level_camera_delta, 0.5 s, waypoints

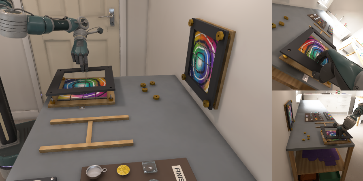R -249 380 978, 2 100 -5, 13 -5 -99, 31, tips 15 24 124, 25 70 125, 6 71 125, -10 42 56, -22 41 51. Base. Camera 452, 1 46 89, 100 -2 0

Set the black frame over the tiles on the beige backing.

R504512502499502504485t504530490i498483495m500485494r500500500l501500500 B500500500
